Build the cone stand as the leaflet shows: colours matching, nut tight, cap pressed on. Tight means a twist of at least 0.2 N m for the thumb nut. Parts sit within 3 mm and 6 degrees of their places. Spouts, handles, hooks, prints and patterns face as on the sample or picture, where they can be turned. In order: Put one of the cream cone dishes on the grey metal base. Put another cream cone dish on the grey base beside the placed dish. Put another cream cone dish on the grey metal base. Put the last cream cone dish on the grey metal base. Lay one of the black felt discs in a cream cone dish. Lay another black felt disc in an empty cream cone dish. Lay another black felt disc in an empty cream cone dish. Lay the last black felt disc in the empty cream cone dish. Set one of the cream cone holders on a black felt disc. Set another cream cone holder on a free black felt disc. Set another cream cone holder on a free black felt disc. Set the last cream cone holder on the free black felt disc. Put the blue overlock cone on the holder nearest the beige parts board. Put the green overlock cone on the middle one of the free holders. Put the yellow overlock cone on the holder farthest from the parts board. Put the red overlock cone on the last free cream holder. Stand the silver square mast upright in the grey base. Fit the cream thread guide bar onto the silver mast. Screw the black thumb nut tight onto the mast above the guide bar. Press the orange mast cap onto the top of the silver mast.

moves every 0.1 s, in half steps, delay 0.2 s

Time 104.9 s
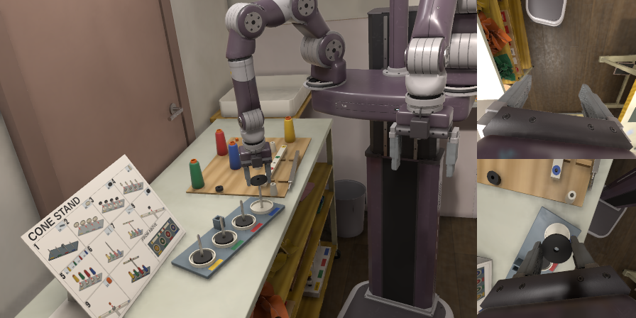C525 R494672572499598517600500507054e500547565 L581618459501600501585500447094e609514503

hold
R503498503
hold
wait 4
R498508499501500504500
R496516501500500506500
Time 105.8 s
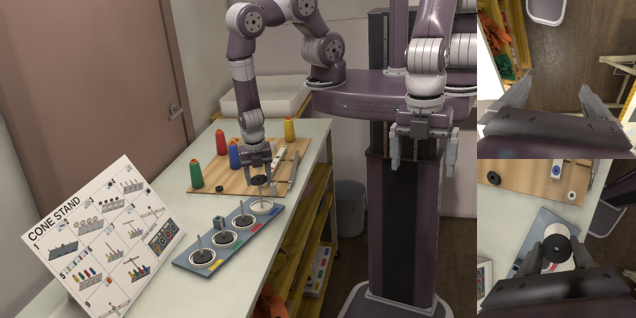C525 R494672572498598517600500507054e501546565 L581618459501600501585500447094e609514502

R498518499
R500514500
R502512501499500502500
R502514501
R502524501
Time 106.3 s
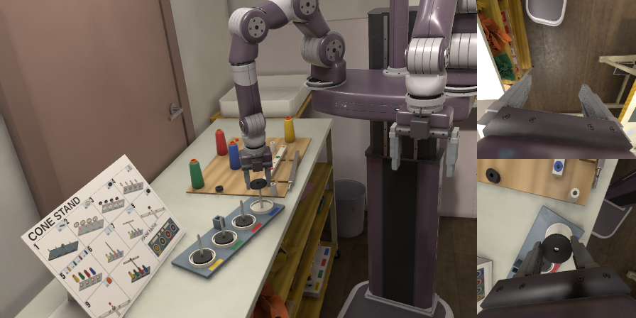C525 R493676572496598518600503507054e502550565 L581618459501600501585500447094e609514503

R502536501
R501548502
R501554502
R502546501
R502532501500500500510
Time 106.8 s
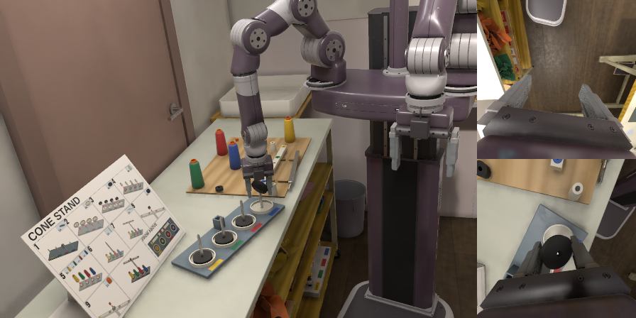C525 R493685572495598518600503507054e502559565 L581618459501600501585500447094e609514503

R502514501
hold
R502498501
hold
hold
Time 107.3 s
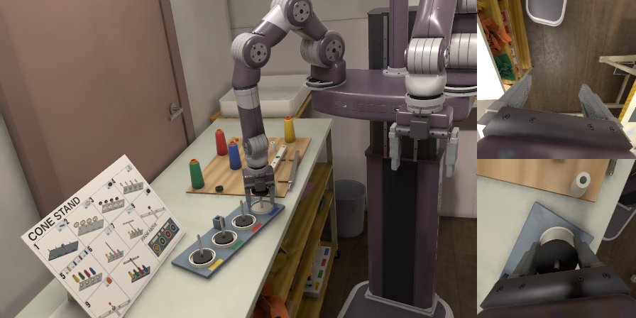C525 R493692572496598518600503507064e502567565 L581618459501600501585500447094e609514503

hold
hold
hold
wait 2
R502478501
R502454501
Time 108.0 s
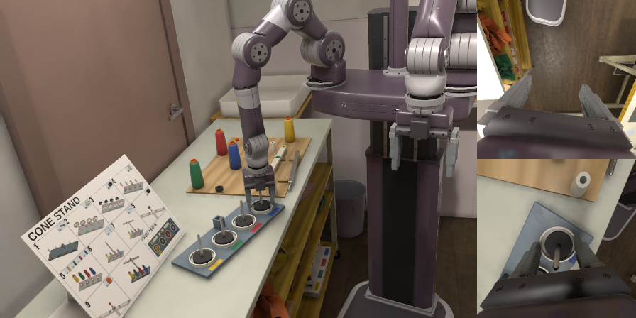C525 R493692572496598518600503507064e502567565 L581618459501600501585500447094e609514503

R504428507
R509416519504500501472
R525440551511500499500
R540476580516502496500e504484530
R546510594518502497500e502518538 Le500498500
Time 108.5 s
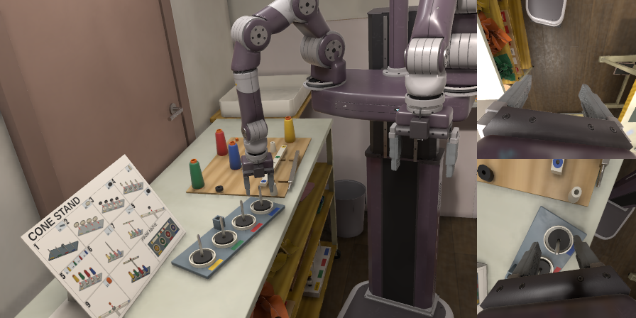C525 R494679573495598518600504508059e504553566 L581618459501600501585500447094e609514503

R543526591519500499500
R534526570515500498500
R526516549511500499500
R515508527
hold
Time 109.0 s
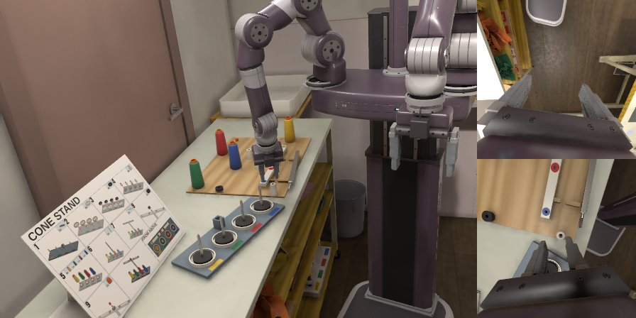C525 R504680594497595531600500507036e505556576 L581618459501600501585500447094e609514502

hold
hold
R503512505
R504526509
R504538509
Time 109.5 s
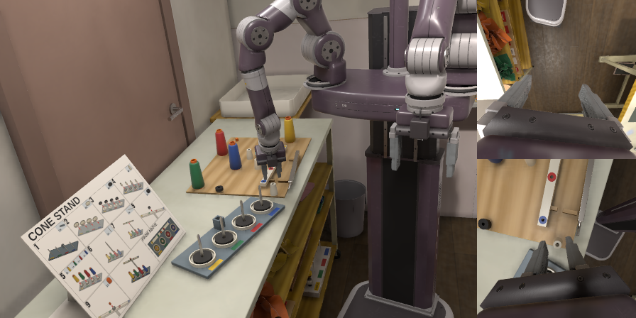C525 R505682597497594534600500507036e506558577 L581618459501600501585500447094e609514502

R503542505
R503538503e485542496
R502530501e487532496 Le500500500
R502516501e494518498
R502504501e500506500
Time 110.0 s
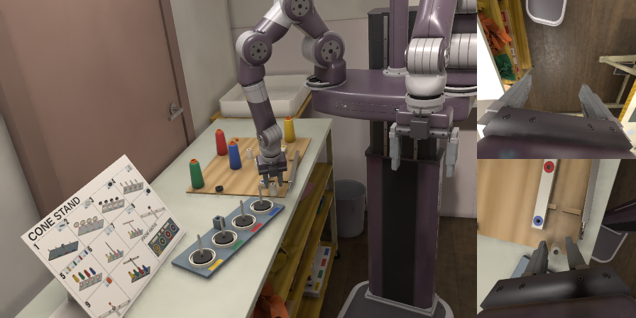C525 R505692599497594534600500507036e504568578 L581618459501600501585500447094e609514502

Re500500500
R504498501500500500496
R502498501
R502498501500500500496
hold
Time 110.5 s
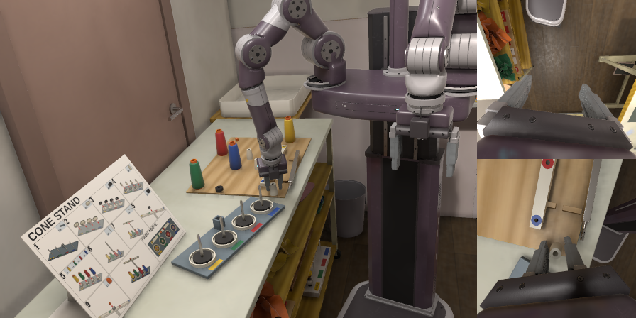C525 R506694599497594534600500507032e503570578 L581618459501600501585500447094e609514502

R502498501500500500496
hold
R501498502500500500496
hold
R502500501500500500496
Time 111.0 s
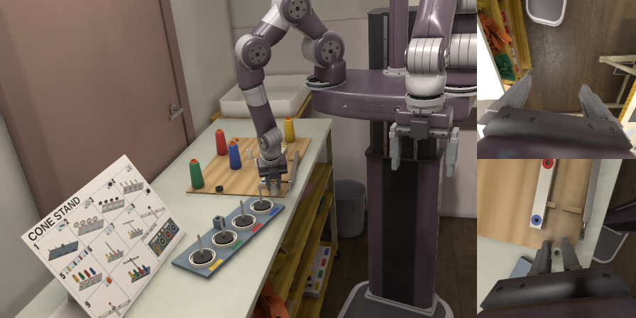C525 R506693599498594534600500507023e503570578 L581618459501600501585500447094e609514502

hold
R502498501500500500496
R502498501500500500505
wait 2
R502478501
R500456500
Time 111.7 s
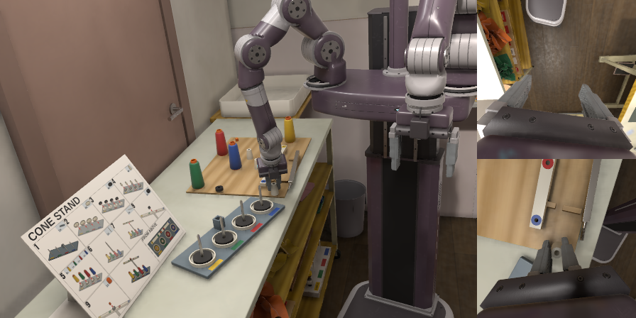C525 R506693599498594534600500507022e503570578 L581618459501600501585500447094e609514502

R500428500
R497408495500498500500
R486404477500492500500
R470416454502486501500
R455444431502480499500
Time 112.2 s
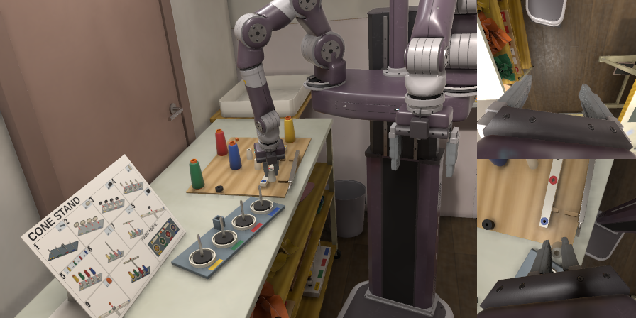C525 R505677597497594534600501509022e505556578 L581618459501600501585500447094e609514502

R443470417501476498500
R437484409500474500500
R435488407498472499500
R437488407498472499500
R437488407498472501500
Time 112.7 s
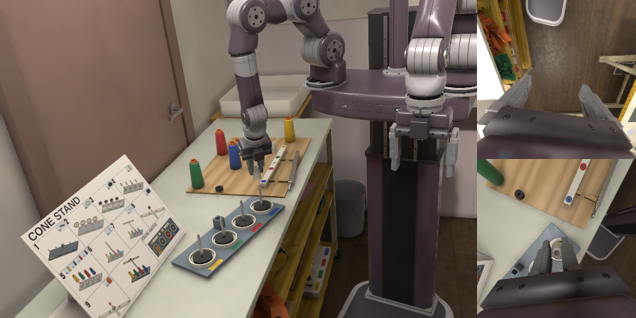C525 R491666577490594534596500528022e502543563 L581618458501600501585500447094e609514502

R437488407499472502500
R438488405499472502500
R438488405498472501500
R437488407498472501500
R437488407500472500500
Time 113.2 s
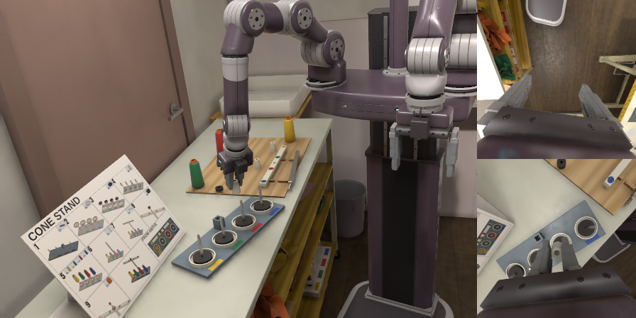C525 R474663552482594530586500552022e501543549 L581618459501600501585500447094e609514503

R437488407500472500500
R437488407498472501500
R437488407498472501500
R440494410499474502500
R448504421499476502500
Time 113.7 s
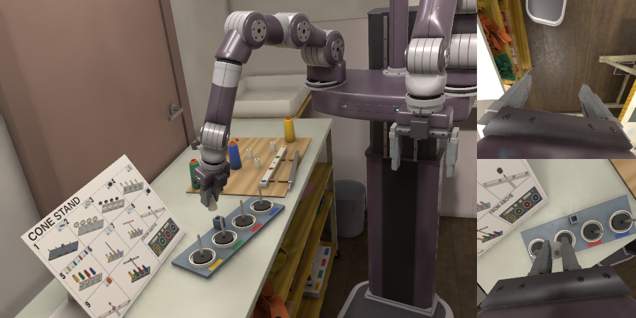C525 R457660527476594524570499571022e500549541 L581618459501600501585500447094e609514503

R465518448498484501500
R482528476498492501500
R495522495
hold
R501498502499500502500
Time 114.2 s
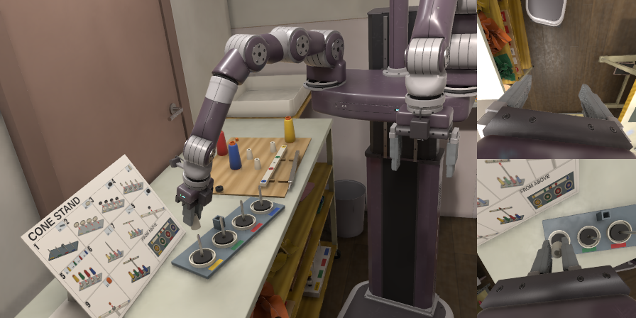C525 R448664512473594520559499581022e499562536 L581618458501600501585500447094e609514503

hold
R502498501
hold
hold
hold
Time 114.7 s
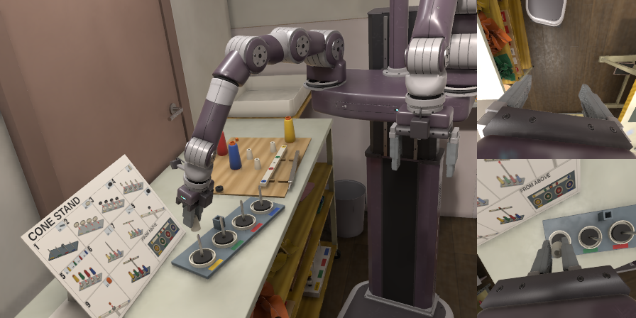C525 R448665512472594520559500581022e499563536 L581618459501600501585500447094e609514503

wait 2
R503508503
R505518504
R505522504
R503520503
R504518501
R504520501
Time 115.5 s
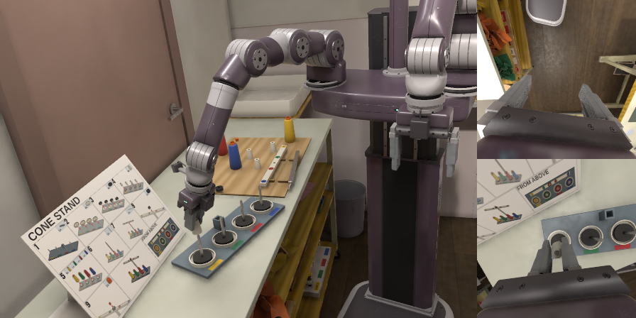C525 R448668512472594520559500581022e499565536 L581618459501600501585500447094e609514503

R504534501
R501548502
R501556502
R502558501
R502548501
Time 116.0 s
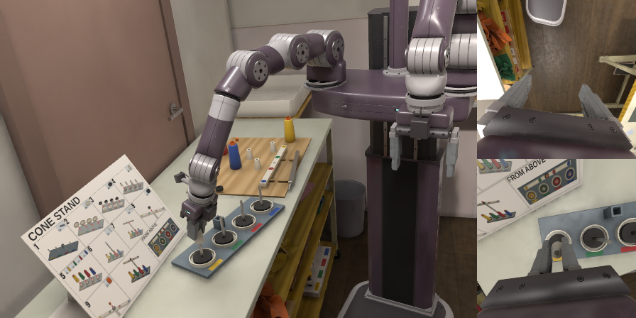C525 R448677512472594520559500581022e498573535 L581618459501600501585500447094e609514503

R502532501500500500510
R501514502500500500509
hold
hold
hold
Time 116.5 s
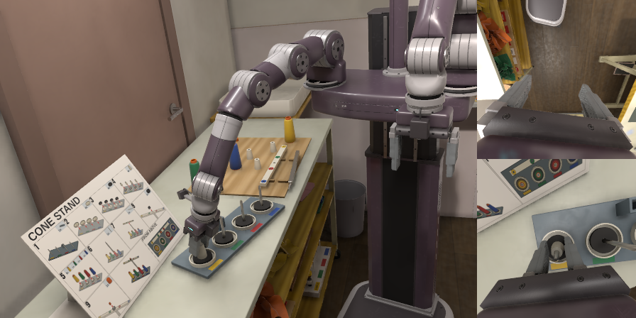C525 R448688512473594521559499581031e498584535 L581618459501600501585500447094e609514503

hold
R502478501
R502452501
R503424503
R505406512500502500505
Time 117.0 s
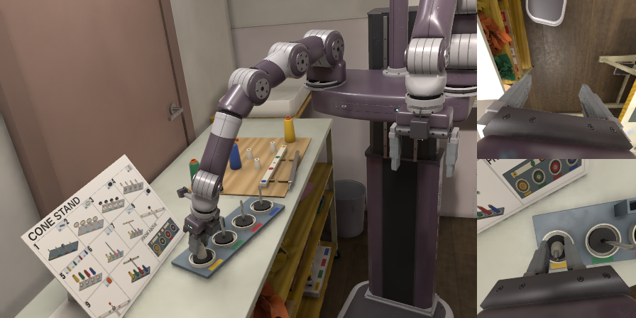C525 R448685512472594520559500581031e498583535 L581618459501600501585500447094e609514503

R510408538500506500500
R514424568500508500500
R519456593500512500500
R522484606500516500500
R524500613501516498500
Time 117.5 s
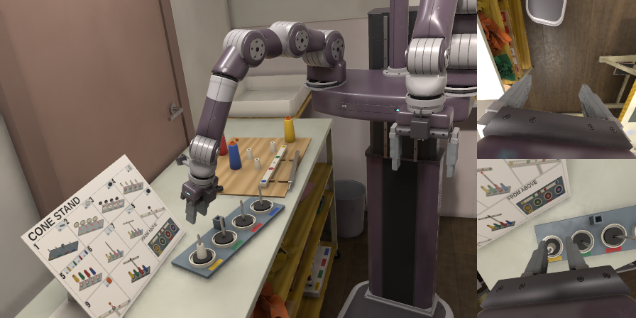C525 R450665522472594521562501579036e498559539 L581618459501600501585500447094e609514503

R523504615502516499500
R526506613502516499500
R526506613502516501500
R526504613500514500500
R526504613500514500500e480492561
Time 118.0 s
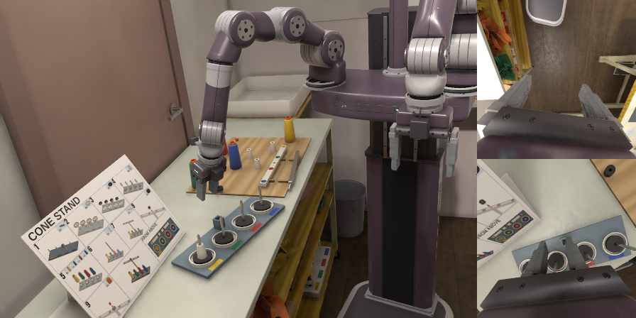C525 R456666551476594524572500569036e494549552 L581618459501600501585500447094e609514503

R526506613502516501500
R524506611502516499500
R527506610501516498500
R529504610500516500500
R531504611502516501500
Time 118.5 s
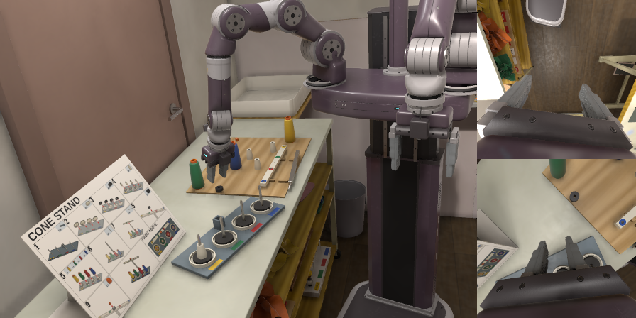C525 R461667581480594527581500559036e490546569 L581618459501600501585500447094e609513502

R533504611502514501500
R536504608502514501500
R538504607502516501500
R540506607502516501500
R542506608502516501500e521508581
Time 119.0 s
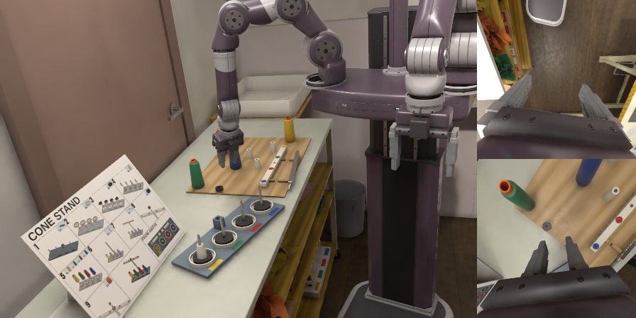C525 R470669610484594529588500547036e493547591 L581618459501600501585500447094e609514502

R543504606502516501500e521506581
R548504603502516501500e525508580
R550504602502516501500e534508576 Le501500502
R552504602502514501500e537510575
R556504601502514501500
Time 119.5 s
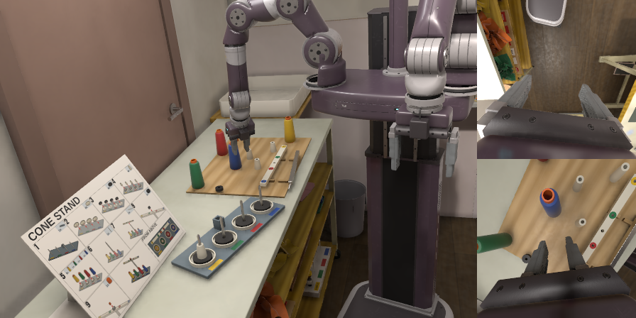C525 R481671637489594531594500534036e499549613 L581618459501600501585500447094e609514502

R559506600502516501500
R559504598502516501500
R560504596502516499500
R560504596502516499500
R560506596502514501500
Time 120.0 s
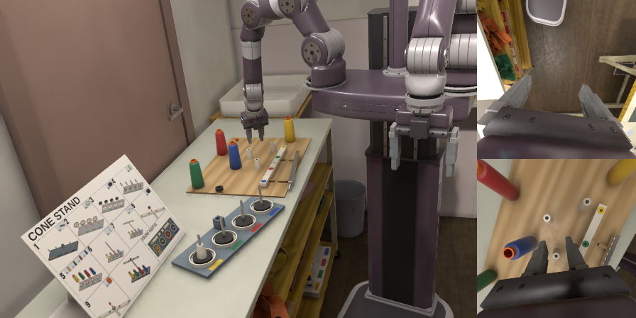C525 R495673664492594532598501521036e511551632 L581618459501600501585500447094e609514502

R559512592502514501500
R553518584502512499500
R536528556502508499500
R517532528
R505522510502502501500
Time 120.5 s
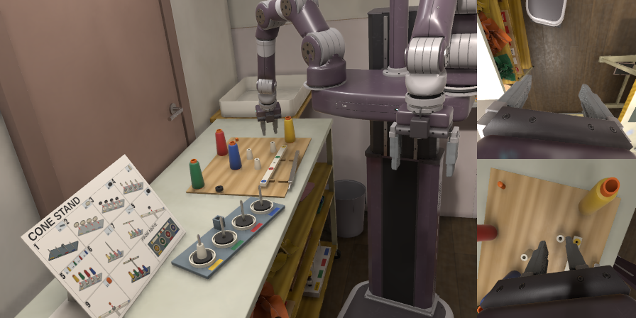C525 R510677687497594533600500509036e522556648 L581618459501600501585500447094e609514502

hold
hold
hold
hold
hold
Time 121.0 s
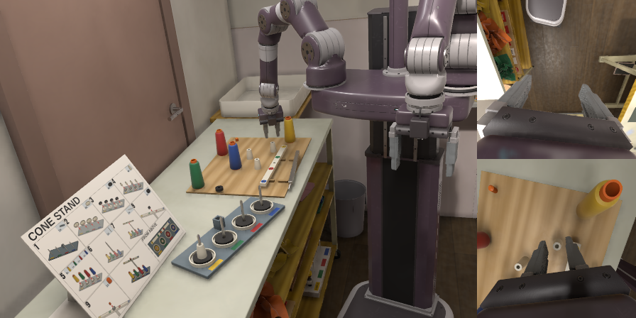C525 R511681689497594534600500507036e524561650 L581618459501600501585500447094e609514502

hold
hold
R501498498
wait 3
R501512496
R499526496
R499536496
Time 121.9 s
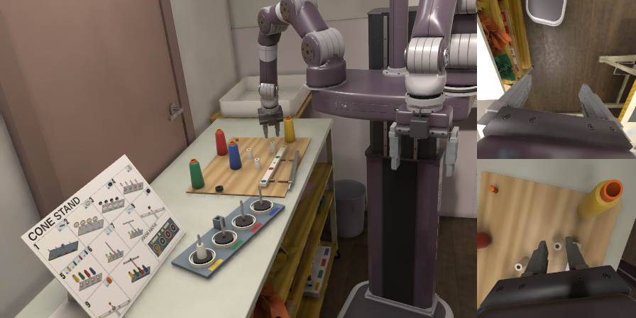C525 R511681689497594534600500507036e523561650 L581618459501600501585500447094e609514502

R499540496
R501538496
R501528498
R501514498
hold
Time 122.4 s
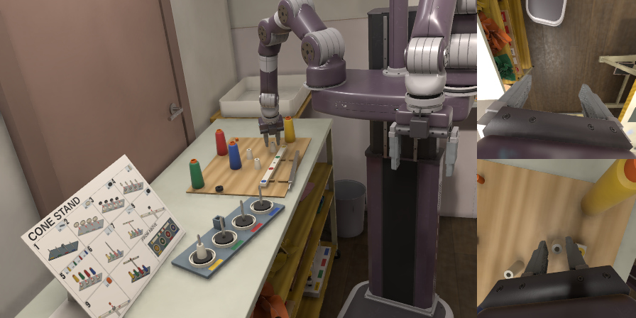C525 R511692688497594534600500507036e523570650 L581618459501600501585500447094e609514502

hold
R502498501502500501496
hold
R502498499500500500496
hold
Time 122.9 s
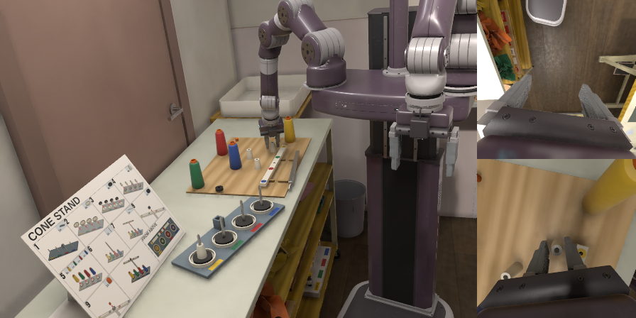C525 R511693688497594534600500507032e523572650 L581618459501600501585500447094e609514502

R502498499500500500496
hold
R500498500500500500496
hold
R501498498500500500496
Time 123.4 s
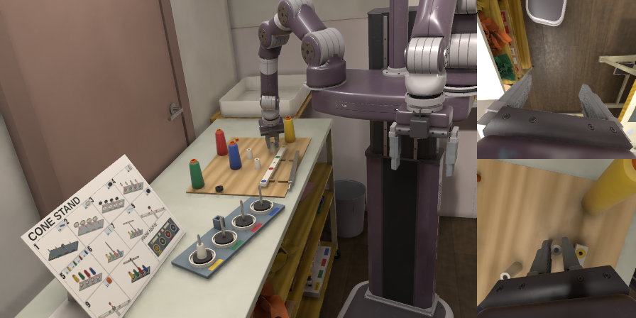C525 R511693688497594534600500507024e523572650 L581618459501600501585500447094e609514502

R502498499500500500505
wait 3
R501476498
R499454496
R492432483
R481424463
